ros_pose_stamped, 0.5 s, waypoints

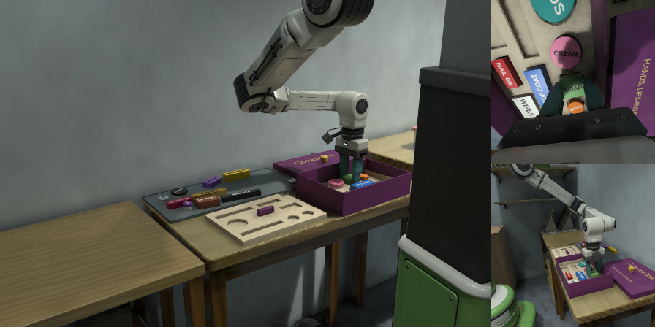R 640 -258 35, -1 0 -100, 98 22 -1, 39. Base. Camera -523 523 535, 89 -33 -31, -36 -93 -2
pose: {position: {x: 0.6401, y: -0.2581, z: 0.0350}, orientation: {x: -0.626, y: -0.780, z: 0.004, w: 0.005}}
gripper: {position: 0.0393}
base: {forward: 0.0000, left: 0.0000, turn_left: 0.000}

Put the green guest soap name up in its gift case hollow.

pose: {position: {x: 0.6403, y: -0.2584, z: 0.0273}, orientation: {x: -0.627, y: -0.779, z: 0.004, w: 0.007}}
gripper: {position: 0.0542}
base: {forward: 0.0002, left: -0.0001, turn_left: 0.000}
